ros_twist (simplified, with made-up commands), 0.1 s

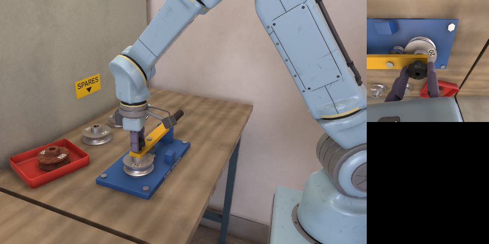R 532 20 96, 0 0 -100, -19 98 0, 37. Base. Camera 227 547 446, 30 -86 -42, -94 -34 4

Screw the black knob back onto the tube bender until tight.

twist: {linear: {x: 0.035, y: -0.010, z: -0.001}, angular: {x: 0.07, y: 0.04, z: -2.24}}
gripper: {position: 0.000}
cmd_vel: {linear: {x: 0.000, y: 0.000}, angular: {z: 0.00}}
